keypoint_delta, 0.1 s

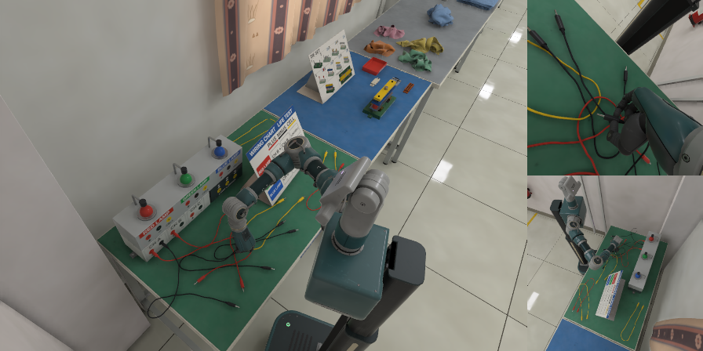R -38 1197 660, -35 92 15, 72 37 -59, 1, tips 18 35 106, 19 57 108, 7 45 63, -10 43 56, -22 42 51. Base. Camera 1249, 4 76 65, 100 -5 0

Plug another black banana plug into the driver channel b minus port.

R488501509488495485484493494t501504498i501496498m500499500r500500500l501500500
